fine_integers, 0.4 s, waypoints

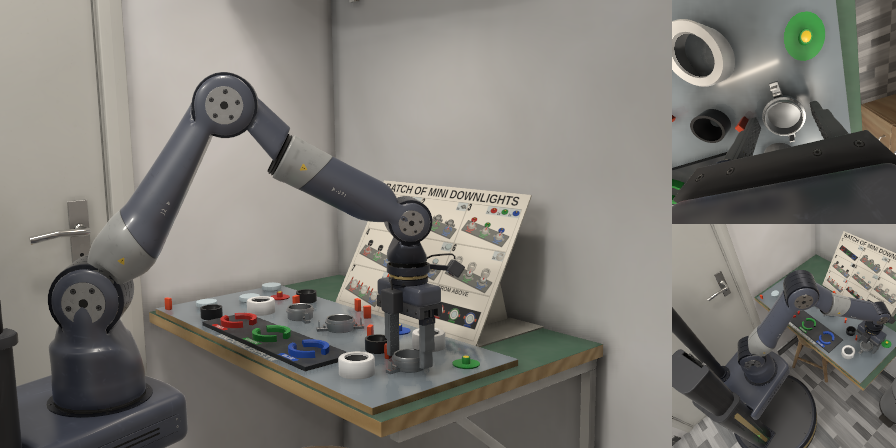R 396 -374 36, -1 0 -100, -31 -95 0, 74. Base. Camera -649 -1051 453, 78 61 -16, 61 -79 -3
39650,-37414,3552,31009,-4891,-96,7400,0,0,0

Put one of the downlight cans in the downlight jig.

39667,-37452,3580,31009,-4889,-89,2871,-7,-22,0
